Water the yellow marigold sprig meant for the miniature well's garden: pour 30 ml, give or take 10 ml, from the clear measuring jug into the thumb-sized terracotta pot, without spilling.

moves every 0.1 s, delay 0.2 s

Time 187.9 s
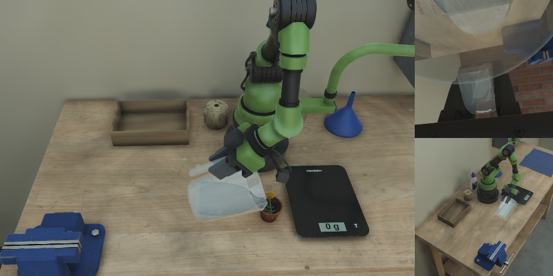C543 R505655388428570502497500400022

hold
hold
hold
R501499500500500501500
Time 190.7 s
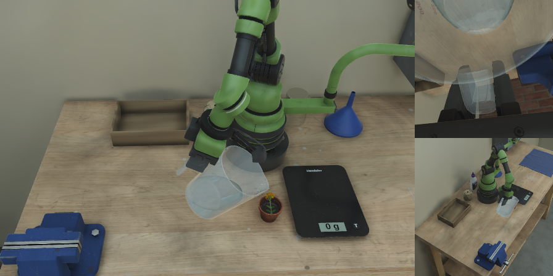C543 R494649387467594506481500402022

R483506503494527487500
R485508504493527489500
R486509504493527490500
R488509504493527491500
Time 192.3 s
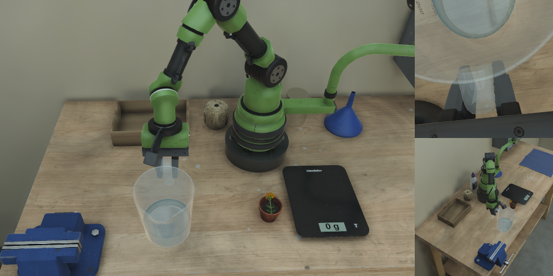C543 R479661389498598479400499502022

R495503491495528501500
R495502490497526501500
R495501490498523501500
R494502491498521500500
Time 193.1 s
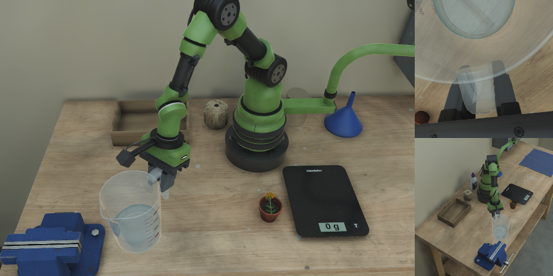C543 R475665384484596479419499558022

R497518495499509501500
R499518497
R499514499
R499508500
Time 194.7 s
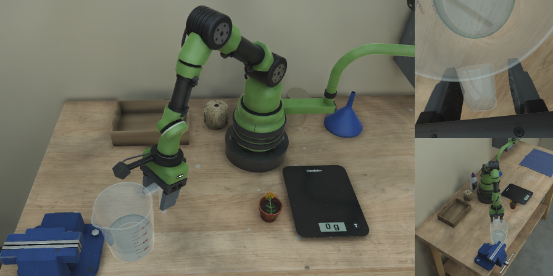C543 R474673382480596481431500572052

R504464504501500499522
R505462504
R504464504
R503472503
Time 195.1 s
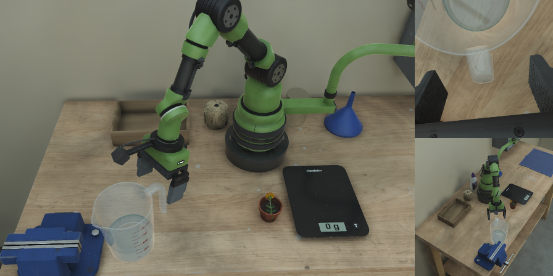C543 R475663383480596482431500572094

R502480502
R501489501
R501495500
hold
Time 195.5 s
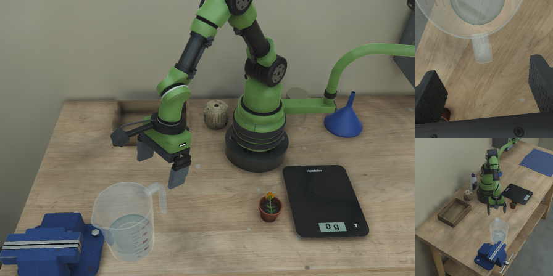C543 R476653384481596482431500572094

hold
hold
hold
hold
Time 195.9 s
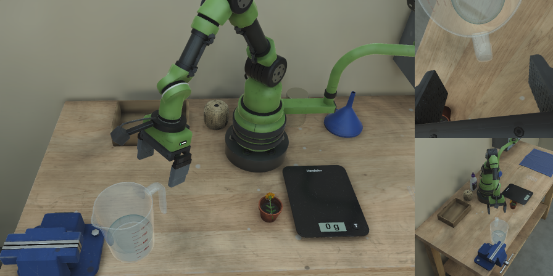C543 R476652384481596482431500572094

hold
hold
hold
hold
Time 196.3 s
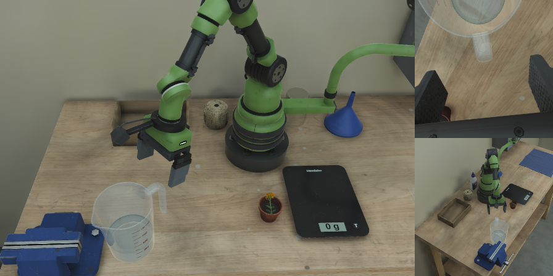C543 R476652384481596482431500572094

hold
hold
hold
hold
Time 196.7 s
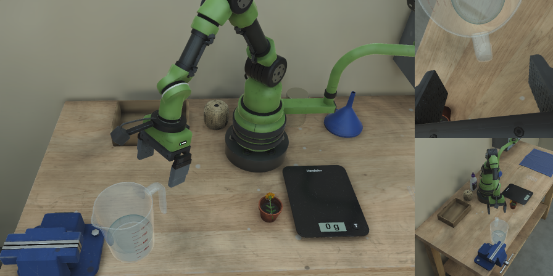C543 R476652384481596482431500572094

hold
hold
hold
hold
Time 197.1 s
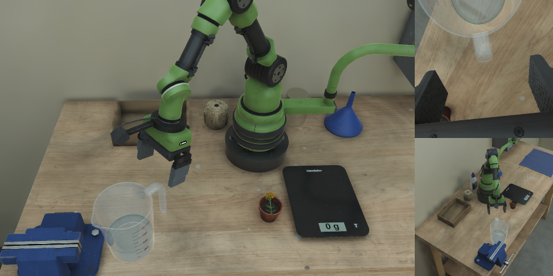C543 R476652384481596482431500572094

done
